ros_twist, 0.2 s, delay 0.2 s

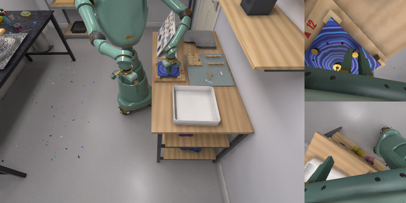R 599 -153 1058, 0 0 -100, -89 -45 0, 110. L 432 211 885, -1 0 -100, 14 -99 -1, 15. Base. Camera 1249 -270 1797, -54 22 -82, 39 92 -2

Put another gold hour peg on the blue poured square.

right_twist: {linear: {x: 0.000, y: 0.000, z: 0.000}, angular: {x: 0.00, y: 0.00, z: 0.00}}
right_gripper: {position: 0.110}
left_twist: {linear: {x: -0.003, y: 0.001, z: -0.018}, angular: {x: 0.00, y: 0.00, z: 0.00}}
left_gripper: {position: 0.009}
cmd_vel: {linear: {x: 0.000, y: 0.000}, angular: {z: 0.00}}
